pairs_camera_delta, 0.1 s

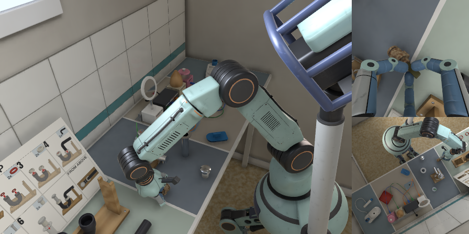R -60 270 970, 23 57 79, -53 75 -39, 10, tips 0 -13 130, 12 4 132, -13 5 131. Base. Camera 855, -3 -78 -62

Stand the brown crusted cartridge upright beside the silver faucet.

position x=+0 y=-1 z=+0 rotation rx=-1.2 ry=-0.6 rz=+0.8 grip=-10 thumb thumb_x=+0 thumb_y=+0 thumb_z=+0 index index_x=-7 index_y=-2 index_z=-4 middle middle_x=+6 middle_y=-1 middle_z=-3 | base forward=+0 left=+0 turn_left=+0.0
